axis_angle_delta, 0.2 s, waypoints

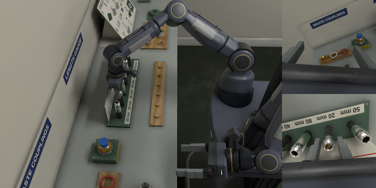R 591 -108 103, 0 0 -100, 15 99 0, 37. L 322 342 321, 98 -7 -21, -15 -89 -43, 110. Base. Camera 374 743 1047, 9 -66 -74, -100 -8 -5

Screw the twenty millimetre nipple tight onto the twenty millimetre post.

right position: 0.0 0.0 1.6
left position: 0.0 0.0 0.0; rotation: 0.07 -1.00 0.00 0.1
base: 0.0 0.0 0.0
